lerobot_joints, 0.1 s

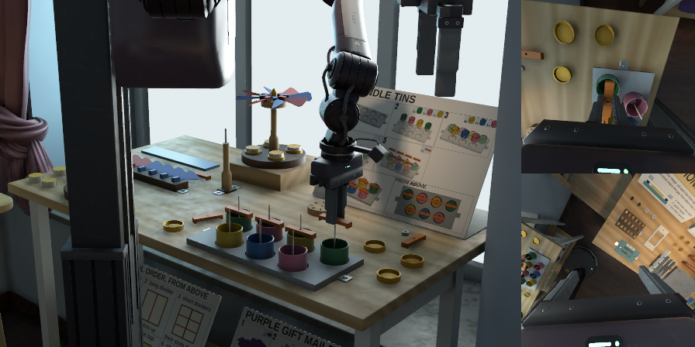R joints 0 137 -4 101 -74 45 106, 393 -473 494, 0 0 -100, 0 -100 0, 110. L joints 83 24 -122 111 -59 -18 -46, 330 85 107, 0 1 -100, -64 -77 0, 16. Torso joints 898. Base. Camera 215 -1367 665, -2 95 -31, 100 2 0
{"right_j1.pos": -0.2, "right_j2.pos": 137.2, "right_j3.pos": -4.1, "right_j4.pos": 101.1, "right_j5.pos": -74.1, "right_j6.pos": 45.3, "right_j7.pos": 106.1, "right_grip.pos": 100, "left_j1.pos": 83.2, "left_j2.pos": 24.3, "left_j3.pos": -122.1, "left_j4.pos": 110.8, "left_j5.pos": -59.0, "left_j6.pos": -17.6, "left_j7.pos": -46.5, "left_grip.pos": 14, "t1.pos": 898.1, "forward.pos": 0.0, "left.pos": 0.0, "turn_left.pos": 0.0}

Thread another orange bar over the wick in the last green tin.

{"right_j1.pos": -0.1, "right_j2.pos": 137.2, "right_j3.pos": -4.1, "right_j4.pos": 101.1, "right_j5.pos": -74.1, "right_j6.pos": 45.3, "right_j7.pos": 106.1, "right_grip.pos": 100, "left_j1.pos": 82.7, "left_j2.pos": 24.1, "left_j3.pos": -122.4, "left_j4.pos": 110.2, "left_j5.pos": -58.5, "left_j6.pos": -18.0, "left_j7.pos": -47.0, "left_grip.pos": 11, "t1.pos": 898.1, "forward.pos": 0.0, "left.pos": 0.0, "turn_left.pos": 0.0}
